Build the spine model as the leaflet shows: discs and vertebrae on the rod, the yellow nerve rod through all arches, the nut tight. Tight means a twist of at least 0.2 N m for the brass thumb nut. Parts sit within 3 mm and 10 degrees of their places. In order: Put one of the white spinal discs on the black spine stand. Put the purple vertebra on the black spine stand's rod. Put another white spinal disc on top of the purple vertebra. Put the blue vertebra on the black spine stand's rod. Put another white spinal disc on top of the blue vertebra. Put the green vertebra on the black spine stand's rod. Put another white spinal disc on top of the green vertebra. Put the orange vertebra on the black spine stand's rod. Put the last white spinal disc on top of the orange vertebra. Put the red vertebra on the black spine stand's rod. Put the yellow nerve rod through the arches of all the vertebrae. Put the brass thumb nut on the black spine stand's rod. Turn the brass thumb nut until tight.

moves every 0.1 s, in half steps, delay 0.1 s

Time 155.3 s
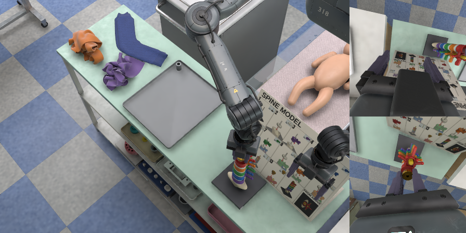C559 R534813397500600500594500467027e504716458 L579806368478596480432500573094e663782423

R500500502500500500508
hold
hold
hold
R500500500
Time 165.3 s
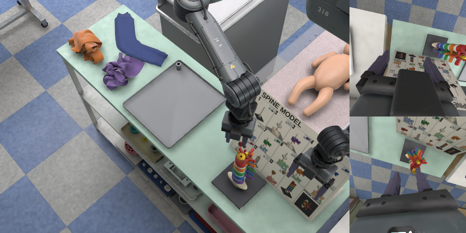C559 R529797406500600500594500467042e498702465 L578806368478596480432500573094e663782423

R495486510e494478508
R498496504e498490502
Re500500500
hold
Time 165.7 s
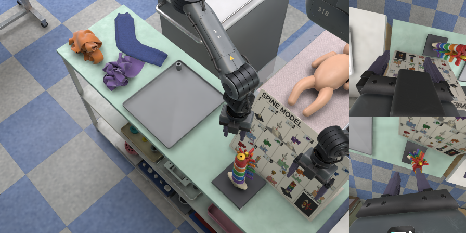C559 R528794409500600500594500467042e496696468 L578806368478596480432500573094e663782423

hold
hold
hold
hold
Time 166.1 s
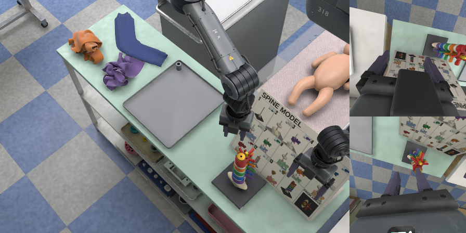C559 R528795409500600500594500467042e496697468 L578806368478596480432500573094e663782423

hold
hold
hold
hold
